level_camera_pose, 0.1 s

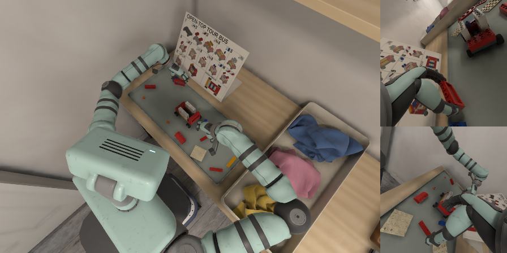R 34 746 275, 0 100 -1, -66 1 75, 71, tips 13 -3 104, 20 80 105, 5 81 105. L -97 831 637, 0 100 0, -96 -1 26, 58, tips 12 -4 105, 20 -75 105, 6 -75 105. Base. Camera 897, -4 92 39, 100 4 0
R509687319500600499434501575071t500500500i500500500m500500500 L476708409500600500404499526058t500500500i500500500m500500500 B500500500

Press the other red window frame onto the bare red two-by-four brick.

R502688329501600500433501574071 L476702406501600500401501512044t502481499i499510500m500509499
